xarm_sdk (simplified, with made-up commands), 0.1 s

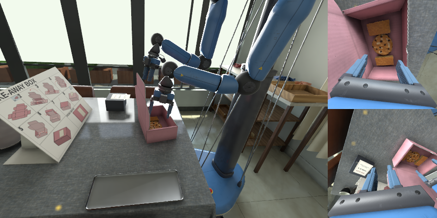R 453 -230 208, 28 16 -95, -57 82 -4, 30. L 439 19 104, 17 0 -99, -94 30 -16, 81. Base. Camera 626 643 489, -28 -83 -48, -96 28 7
right.set_servo_cartesian([452.9, -229.6, 207.6, -177.9, 18.7, -144.2])
right.set_gripper_position(275)
left.set_servo_cartesian([439.1, 19.2, 104.2, -170.6, 3.0, -107.4])
left.set_gripper_position(732)
base.move(0.0, 0.0, 0.0)

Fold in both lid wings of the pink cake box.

right.set_servo_cartesian([454.6, -226.6, 201.3, -176.3, 18.6, -133.2])
left.set_servo_cartesian([431.8, 39.2, 108.8, -168.0, 6.6, -123.2])
left.set_gripper_position(679)
base.move(-0.1, -0.1, 0.0)
